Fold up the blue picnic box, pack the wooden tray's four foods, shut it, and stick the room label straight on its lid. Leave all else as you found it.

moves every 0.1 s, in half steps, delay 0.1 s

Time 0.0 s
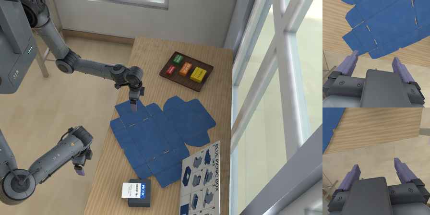C555 R425828392500600500484500401094e396734330 L480826479500600500484500401094e396782509

hold
B499501500
B496507500
B491517500
B485529500
B479539500
B475546500
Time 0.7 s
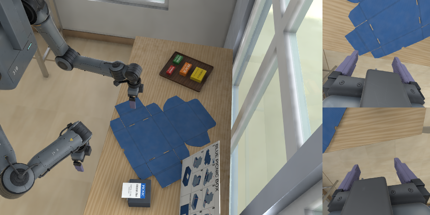C555 R423827399500600500484500401094e393734337 L478826486500600500484500401094e393782516

B472551500
B471555500
B470555500
B472552501
B475546501
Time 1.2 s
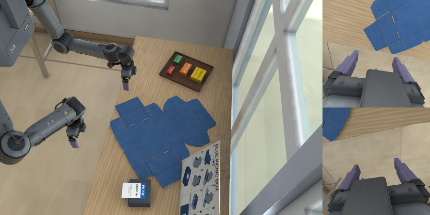C555 R411828433500600500484500401094e381734373 L466826520500600500484500401094e380782552

B479539500
B484530500
B490520500
B496508500
hold
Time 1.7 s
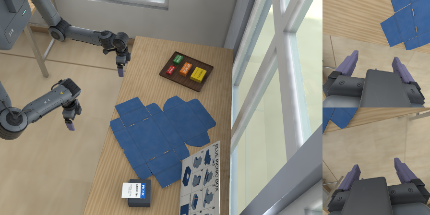C555 R405828451500600500484500401094e376734388 L460826538500600500484500401094e375782567

hold
hold
hold
hold
hold
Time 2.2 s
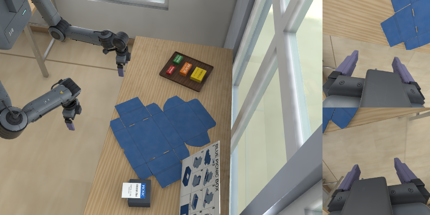C555 R405828451500600500484500401094e375734388 L460826538500600500484500401094e375782567

R503500501
R511500507501498497500
R529496517504496494500
R551494531509492488500
R573490544511490483500e510516516
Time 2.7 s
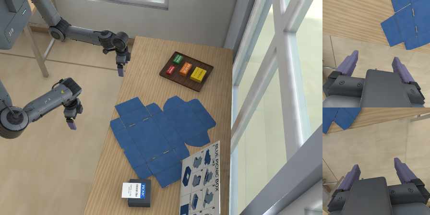C555 R408827452502600501486502401094e376734389 L460826538500600500484500401094e375782567

R593482554514488478500e511522519
R611474563513486472500e515522524
R628462567516484467500e519522529
R642450571516484462500e518524534
R654438569515488459500e520528539
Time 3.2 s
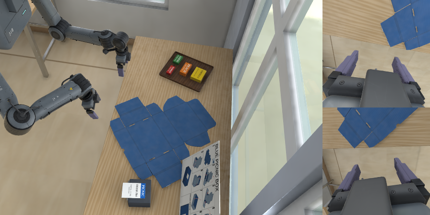C555 R435821468523596515500516401094e381739395 L460826538500600500484500401094e375782567

R661426560512490456500e520532544
R663416546509492454500e519534546
R660412526506498456500e515534550
R655412507504504456500e512536553
R643420484499508462500e509536554
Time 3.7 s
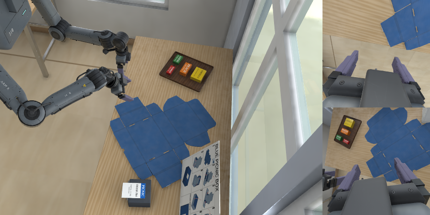C555 R482799482559576527517522404094e387749411 L460826538500600500484500401094e375782567

R630432459497514467500e507536555
R614452439493518473500e505534556
R592478423491522482500e500534555
R569502414490522491500e498532556
R546528409489522498500e496528554
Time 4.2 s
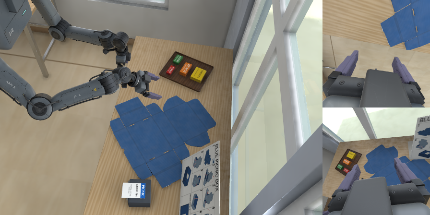C555 R513786468578561514507514401094e389758426 L460826538500600500484500401094e375782567

R524550413489522506500e493526551
R506568421489520512500e494524549
R491580433491516516500e493522545
R480584443493512517500e492518539
R472582457494510519500e493514534
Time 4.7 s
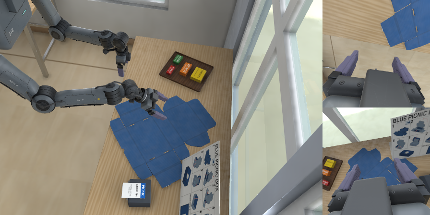C555 R517800449574567497491505401094e387763437 L460826538500600500484500401094e375782567

R468574469496508518500e494512530
R470564481497506516500e494510525
R474550488498504513500e496506518
R485530493499502509500e498502511
R492514496
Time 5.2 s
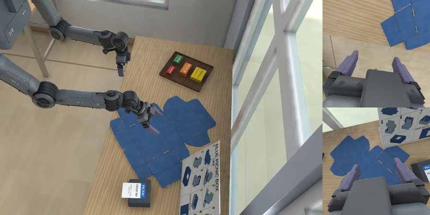C555 R509819440561578490484500401094e386766445 L460826538500600500484500401094e375782567

hold
hold
hold
hold
hold
R500500500500500500460 L537496472497500486460
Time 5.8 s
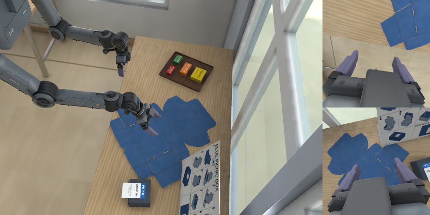C555 R509820440561579490484500401094e385766445 L460826538500600500484500401094e375782567

R500500500500500500460 L576494446496500470460
R502498499500500500460 L591490434494500466460
R502498499500500500460 L589490435494500466500
R500500500500500500460 L589490435494500464500
R500500500500500500460 L589490435494500464460
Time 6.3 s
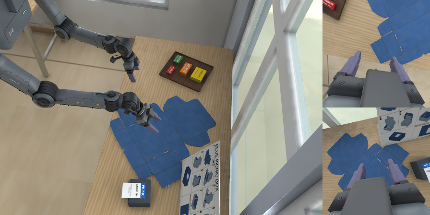C555 R509820440561579490484500401055e386766445 L480824523526597496484500401073e384779565

R500500500500500500460 L589488435494500464460
R500500500502500499460 L591488434494500464460
R500500500502500499460 L589488435494500464463
R500500500500500500473 L581488440494500466500
L551492465495500479500
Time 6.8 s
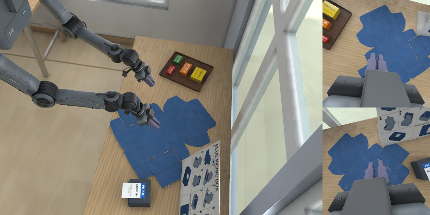C555 R509820440561579490484500401000e385766445 L506821504558581491484501401000e399769557

L519496489
L500500500499500498500
hold
R500500500 L500500500
hold
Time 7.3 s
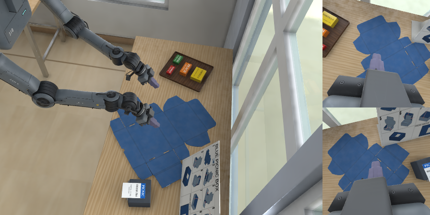C555 R509820440561579490484500401000e385766445 L509820503561579490484500401000e400768556

hold
R500504500 L500504500
R500510500e501510502 L500512500e500510500
R500520500e500522500 L500520500e498522501
R498532501e500534500 L498532501e498534501
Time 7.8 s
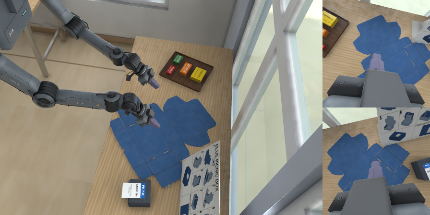C555 R509823440561579490484500401000e386768445 L509823503561579490484500401000e400770556

R499540498e500538500 L500540500e500540500
R500548500e503540501 L500548500e500542500
R500550500e503540501 L500550500e499540498
R500546500e502538499 L500544500e499540498
R500540500e500540500 L500540500e500540500
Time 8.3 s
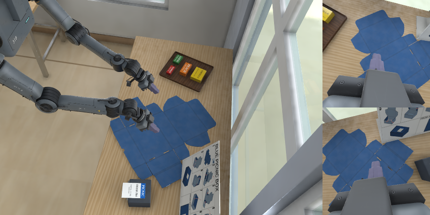C555 R509834440561579490484500401000e386777445 L509834503561579490484500401000e400779556

R500538500e500540500 L499540498e500540500
R500538500e500540500 L500538500e500540500
R500540500e500540500 L500538500e500540500
R500538500e500540500 L500538500e500542500
R500538500e500540500 L500540500e500540500
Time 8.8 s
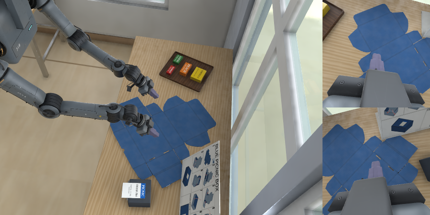C555 R509845440561579490484500401000e386788445 L509845503561579490484500401000e400790556

R500542500e500540500 L500542500e500540500
R500542500e502540499 L500542500e500540500
R500540500e500540500 L500540500e500540500
R500538500e500540500 L500538500e500540500
R500538500e500540500 L500538500e500540500
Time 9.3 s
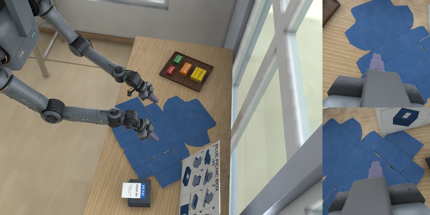C555 R509856440561579490484500401000e386799445 L509856503561579490484500401000e400801556

R500538500e500540500 L500538500e500540500
R500538500e500540500 L500538500e500540500
R500540500e500540500 L500538500e500540500
R500538500e500540500 L500536500e501540502
R500530500e499540498 L500530500e501540502
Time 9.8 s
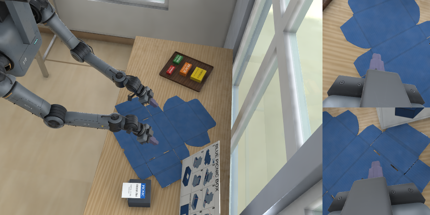C555 R509867440561579490484500401000e386810445 L509867503561579490484500401000e400812556

R500518500e499532498 L500520500e499532503
R500508500e500516500 Le501516502
hold
hold
hold
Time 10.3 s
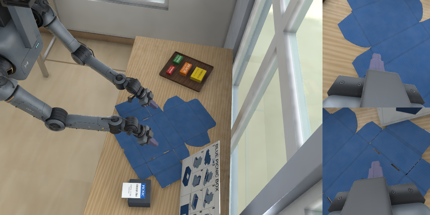C555 R509870440561579490484500401000e385816445 L509870503561579490484500401000e400818557

L500502500
hold
R500504500 L500504500
R500526500 L500526500
R498550501 L503550501
R496554501 L501554502499500498500
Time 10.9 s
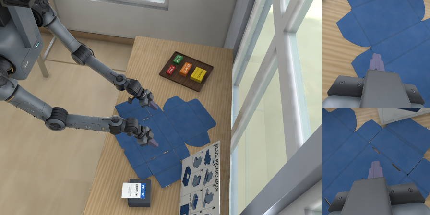C555 R509874440561579490484500401000e386816445 L509874503561579490484500401000e400818556

R500544500 L500544500
R502534499 L499536498
R500528500 L499528498
R490522508 L493522509
R477522519 L486522520
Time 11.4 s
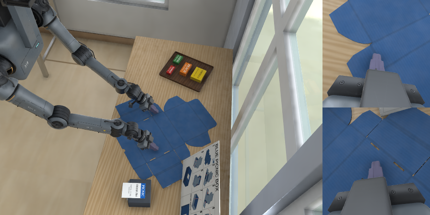C555 R510882440562578490484500401000e388814446 L510882503562578490484500401000e401816553

R462522537 L479522537
R450522551 L474522554
R444522558 L473522561
R443522556 L473522561
R443522556 L473522561
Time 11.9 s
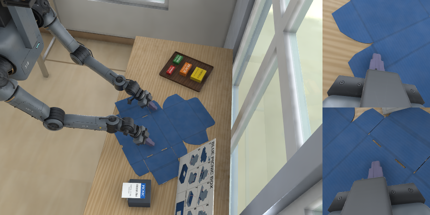C555 R503882448563577489484500401000e380820449 L507882510563577488483499401000e396822560

R445522553 L472522559
R445522553 L474522558
R445522553 L474522558
R443522554 L476522557
R443522554 L475522555
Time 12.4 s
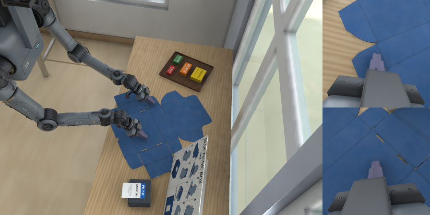C555 R493882460563577489484500401000e370827452 L504882520563577488484499401000e389827568

R443522554 L474522554
R443522554 L476522553
R440522551 L477522550
R439522549 L479522548
R438522547 L482522545
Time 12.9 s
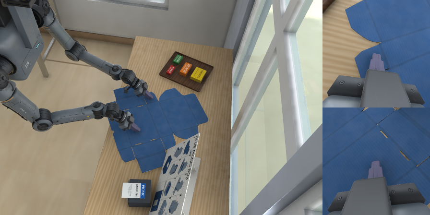C555 R482882471564576489483500401000e361831453 L501882530563577488483499401000e384829574

R434522549 L487522541
R429522546 L494522530
R427522539 L502522516
R430522525 L509522497
R438522511 L517522475
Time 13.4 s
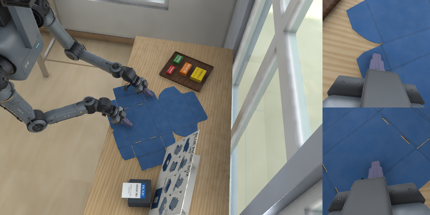C555 R470882479564576489484500401000e353833453 L501882534562578489484499401000e383830576

R446522498 L520522455
R453522487 L522522441
R463522485 L511522454
hold
hold
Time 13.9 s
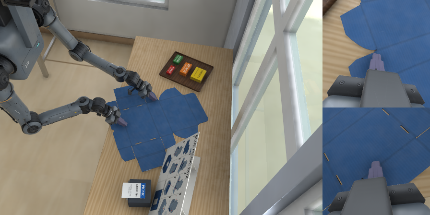C555 R464882479564577491484501401000e346835450 L507882526562578491485501401000e391826570

hold
hold
hold
R485496495 L491494493
R490474491498500507540e514496486 L490470491499504504540
R504464469499504496540 L477462472502512506540
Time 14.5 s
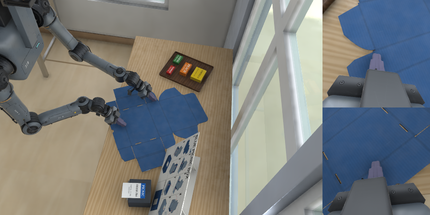C555 R461880477561578490484500401000e347835449 L506880524561579490483500401000e392826569

R512472443498508488540 L462472448503520509540
R502492423497510484540 L443490429505526513540
R496504410496510482540 L433500420505528515540
R495506408496510482540 L434500421507528514540
R500502417496510482540 L439498424507528513540
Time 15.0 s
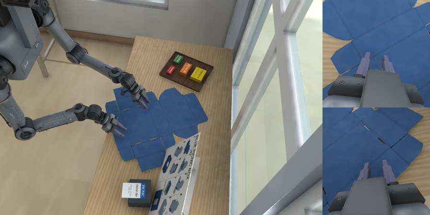C555 R463877460570570483477500403042e342835442 L493876508549585482463502407042e389827566

R501502449496506489540 L439500424507528513540
R498504484499502496531 L435502423505528515531
L435502425505526515500
L442500431507524513500
L463500456503516509500
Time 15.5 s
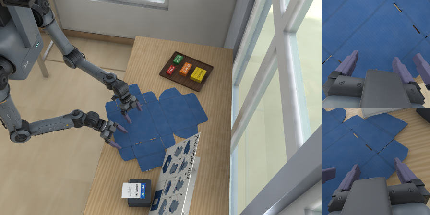C555 R463877451574564479473500404094e337834438 L476876488533592477441501419094e386826557

L488500485501506504500
R501500502
hold
hold
hold
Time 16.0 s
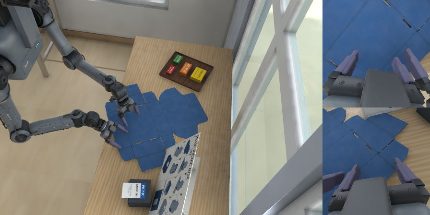C555 R463877451574564479473500404094e337834438 L473876484529593477437500422094e386825553

R499502498
L500502500
hold
hold
R502500499
hold
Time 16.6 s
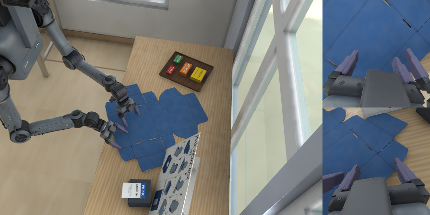C555 R463877450574564479473500404094e337834438 L473876484529593477437500422094e386825553

B503498500
B512492500
B525485500
B537478499
B545473499
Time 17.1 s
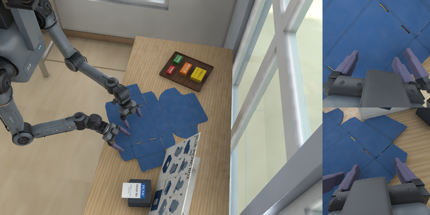C555 R468878445573565479473500404094e342834434 L478876479529593477437500422094e391825549

L505498496 B549471499
B548471499
B544473499
B537478500
B526485500
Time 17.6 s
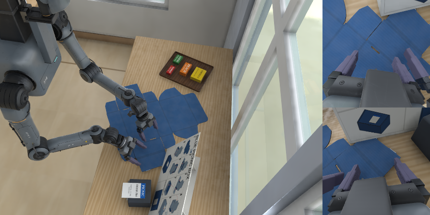C555 R492877425574564479472500404094e364834415 L502876458529593476437500423094e414825530

B513492500
hold
R491504505
hold
hold
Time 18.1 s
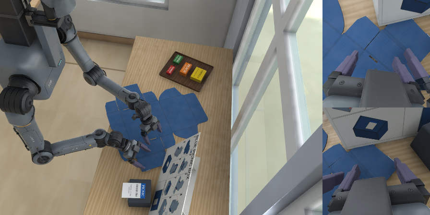C555 R496878422573565479473500404094e371834409 L506876455529593477437500423094e420825525

hold
hold
hold
hold
R527502493 L502524506
